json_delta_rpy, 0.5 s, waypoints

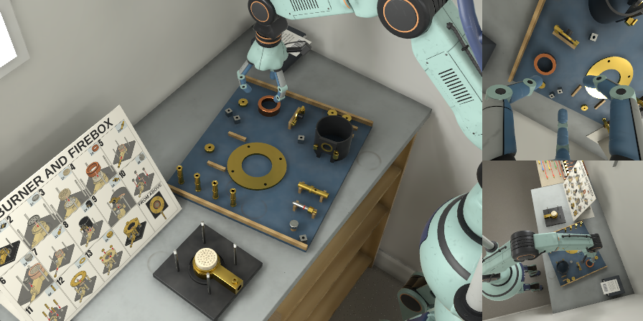R 584 -7 142, 0 0 -100, -23 97 0, 72, tips 0 -44 146, 38 22 147, -38 22 146. Base. Camera -48 901 1229, 39 -49 -78, -79 -61 0

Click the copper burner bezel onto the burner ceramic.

{"arm": {"position": {"x": 17.3, "y": -47.4, "z": -67.0}, "rotation": {"roll": -0.4, "pitch": -0.2, "yaw": -2.9}, "thumb": {"thumb_x": 0.0, "thumb_y": 0.5, "thumb_z": 0.0}, "index": {"index_x": -0.1, "index_y": 0.0, "index_z": 0.1}, "middle": {"middle_x": 0.0, "middle_y": -0.8, "middle_z": 0.3}}, "base": {"forward": 0.1, "left": 0.0, "turn_left": 0.0}}
